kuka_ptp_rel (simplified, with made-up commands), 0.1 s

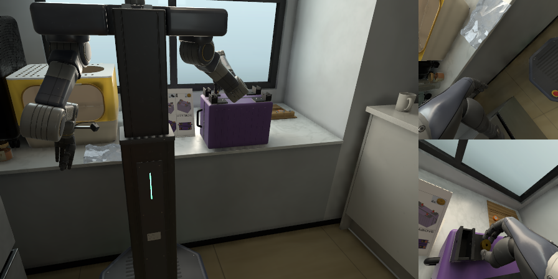R joints 56 55 -54 71 30 -71 24, 597 -455 964, 2 2 -100, 89 -45 1, 19, tips 14 30 124, 24 63 126, 5 64 125, -10 40 60, -21 40 54. L joints -13 -57 17 129 0 -63 -1, 128 305 812, -44 26 -86, -90 -4 44, 96, tips 15 12 123, 21 -106 124, 4 -106 125, -13 -107 122, -28 -104 102. Torso joints 637. Base. Camera -968 47 1392, 87 -26 -41, -27 -96 3

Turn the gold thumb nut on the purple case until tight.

R: PTP_REL {A1 -2.79, A2 0.15, A3 0.66, A4 -0.87, A5 -5.50, A6 -3.93, A7 9.76}
R: GRIP(3.7)
R: SET_thumb({thumb_x 0.0, thumb_y -2.9, thumb_z 1.1})
R: SET_index({index_x 0.0, index_y 1.4, index_z 0.1})
R: SET_middle({middle_x 0.5, middle_y 2.3, middle_z 1.1})
